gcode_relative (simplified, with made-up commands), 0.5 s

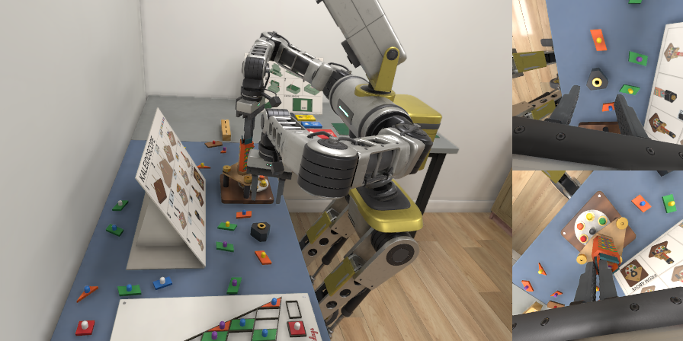R 344 -149 200, 0 0 -100, 50 87 0, 7. L 320 113 145, 1 0 -100, 97 -24 1, 53. Base. Camera 489 899 675, -15 -86 -49, -99 12 9

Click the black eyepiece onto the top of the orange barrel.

T1 G91 G1 X-1.7 Y-68.8 Z13.2 A0.0 B-0.1 C27.7 S17.4
T2 G91 G1 X2.1 Y-17.6 Z-67.1 A0.1 B0.2 C-7.5 S60.0
